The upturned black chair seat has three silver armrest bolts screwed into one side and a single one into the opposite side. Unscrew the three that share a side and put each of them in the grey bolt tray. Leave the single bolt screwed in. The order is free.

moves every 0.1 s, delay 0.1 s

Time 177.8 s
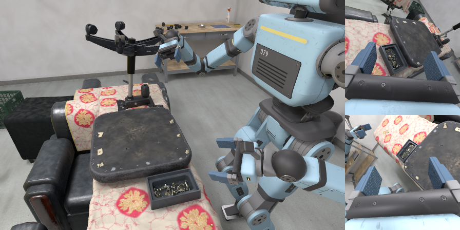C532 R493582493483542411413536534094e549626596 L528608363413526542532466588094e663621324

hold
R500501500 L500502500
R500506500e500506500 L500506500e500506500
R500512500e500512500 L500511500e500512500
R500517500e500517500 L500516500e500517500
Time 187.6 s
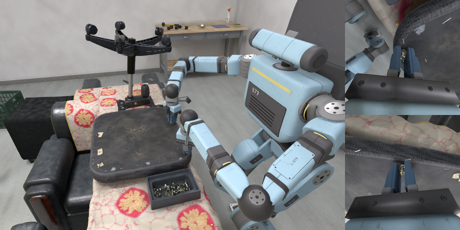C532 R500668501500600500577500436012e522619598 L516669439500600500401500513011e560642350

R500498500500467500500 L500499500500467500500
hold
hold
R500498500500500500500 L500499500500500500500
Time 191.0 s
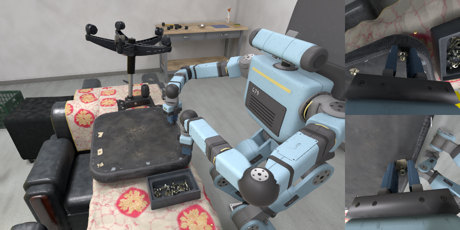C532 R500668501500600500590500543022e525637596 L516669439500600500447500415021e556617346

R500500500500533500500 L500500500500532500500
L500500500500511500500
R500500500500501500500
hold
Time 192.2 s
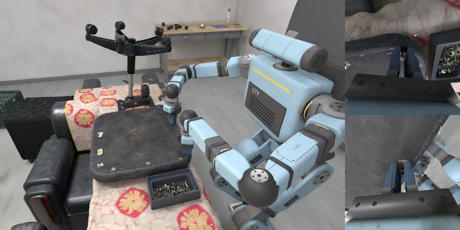C532 R500668501500600500545500589011e524633597 L516669439500600500510500400012e556620347

R500500500500443500500 L500500500500443500500
R500500500500442500500 L500500500500442500500
R500500500500442500500 L500500500500442500500
R500500500500442500500 L500500500500443500500
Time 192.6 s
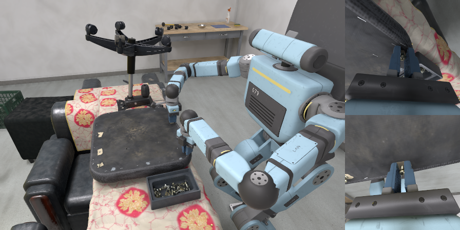C532 R500668501500600500459500591011e523630598 L516669439500600500584500446012e556622347

R500500500500443500500e498490501 L500500500500443500500
R500500500500443500500 L500500500500442500500
R500500500500442500500 L500500500500442500500
R500500500500442500500 L500500500500442500500
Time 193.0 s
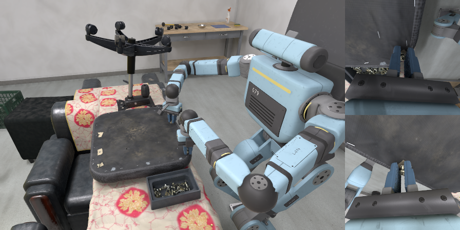C532 R500668501500600500403500525011e523627598 L516669439500600500595500531012e557626347

R500500500500442500500 L500500500500442500500
R500500500500442500500 L500500500500443500500
R500500500500442500500 L500500500500442500500
R500500500500443500500 L500500500500442500500
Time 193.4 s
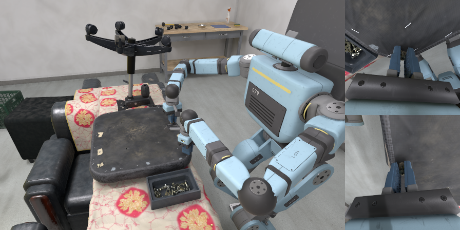C532 R500668501500600500420500439011e522624598 L516669439500600500535500594012e558630348

R500500500500443500500e499492501 L500499500500442500500
R500499500500442500500 L500499500500443500500
R500499500500442500500 L500499500500443500500
R500499500500443500500 L500498500500442500500
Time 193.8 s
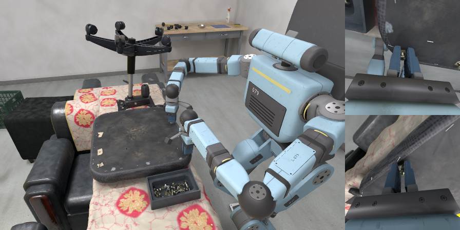C532 R500668501500600500497500400011e522622598 L516669439500600500449500586012e559635349

R500498500500443500500 L500498500500442500500
R500498500500442500500 L500498500500442500500
R500498500500442500500e499493501 L500498500500443500500
R500498500500446500500 L500497500500447500500
